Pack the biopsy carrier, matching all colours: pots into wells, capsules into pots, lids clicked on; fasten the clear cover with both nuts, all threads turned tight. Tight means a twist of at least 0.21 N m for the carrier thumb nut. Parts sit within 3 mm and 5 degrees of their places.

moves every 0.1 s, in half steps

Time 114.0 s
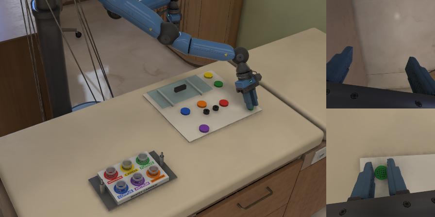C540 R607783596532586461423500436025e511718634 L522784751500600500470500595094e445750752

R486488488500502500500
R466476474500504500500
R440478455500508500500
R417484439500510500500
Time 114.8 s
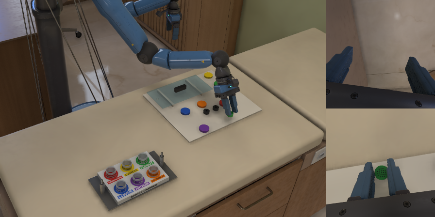C540 R578777574528586458416501446025e489740628 L522784751500600500470500595094e445750752

R397488423500514502500
R399488423500514500500
R399490425500514500500
R397490425500514502500
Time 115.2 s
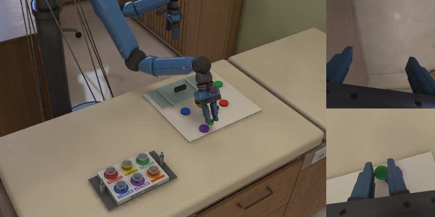C540 R555774557523587455410501456025e477746624 L522784751500600500470500595094e445750752

R399488425500512502500
R399488425500512500500
R399490425498514500500
R399490425500514502500
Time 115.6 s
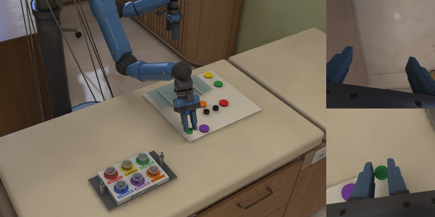C540 R533772540518587453407501464025e467749619 L522784751500600500470500595094e445750752

R399488425500514502500
R399486425498514500500
R399488425500514500500
R401488427500514500500
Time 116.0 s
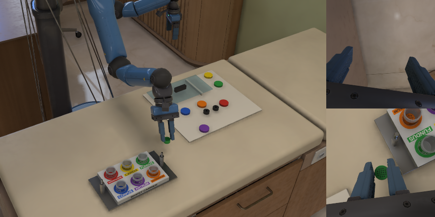C540 R510770524513587452403500474025e461749613 L522784751500600500470500595094e445750752

R411490435500512500500
R423494445500510500500
R444500459498508502500
R464508472
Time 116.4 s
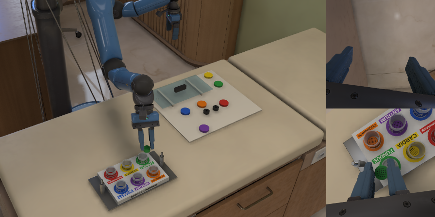C540 R493768511509587451402500482025e456747607 L521784751500600500470500595094e445750752

R482510486500502500500
R494508496
R498504500
hold
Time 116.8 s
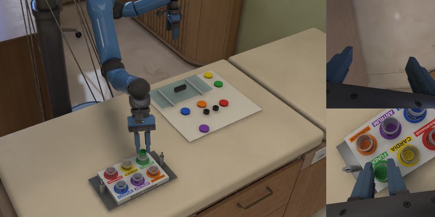C540 R490770509509587451401500483025e455747606 L522784751500600500470500595094e445750752

hold
R500506500
R500512500
R500518502
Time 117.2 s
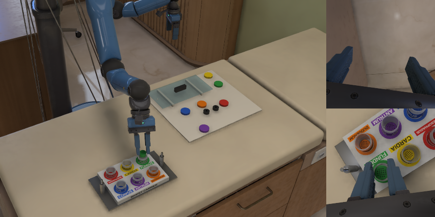C540 R490772509509587451401500483025e455747607 L522784751500600500470500595094e445750752

R500520502500500500523
R500512500
hold
hold
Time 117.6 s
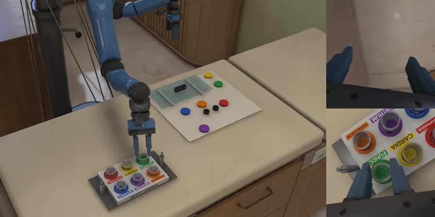C540 R490775509509587451401500483041e454748608 L522784751500600500470500595094e445750752

hold
hold
hold
hold
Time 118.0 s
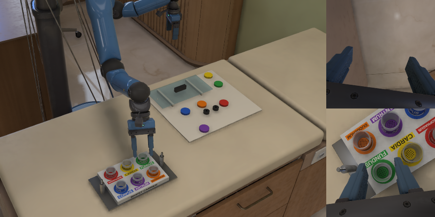C540 R490775509509587451401500483048e454748608 L522784751500600500470500595094e445750752

R500496500500500500504
R506480506
R518464516
R544472536500502500500
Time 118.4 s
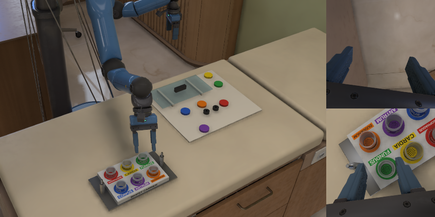C540 R492770511509587451401500483052e455748608 L521784751500600500470500595094e445750752

R569490555
R583504569500504500500
R589510573500504500500
R589512573500504500500
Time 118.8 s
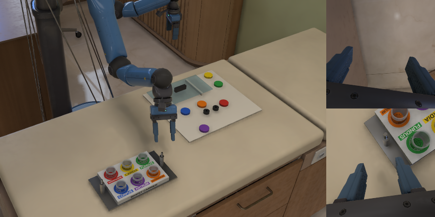C540 R512770527507587450401500486052e462749614 L522784751500600500470500595094e445750752

R589512573500504500500
R589512573
R591510573500502500500
R591510573500504500500
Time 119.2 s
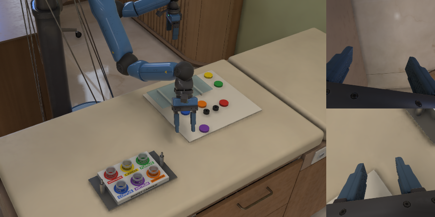C540 R533773544506586450401500489052e469749620 L521784751500600500470500595094e445750752

R587512571502504500500
R579512565502504500500
R567512555
R548514539
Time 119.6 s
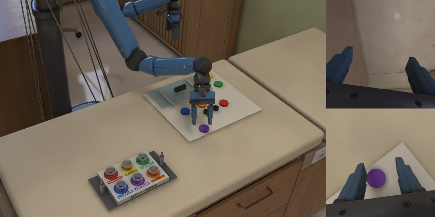C540 R549776557504587450400500491052e479746624 L522784751500600500470500595094e445750752

R530516526500500498500
R516512512
R506508504
R500504500500500500500
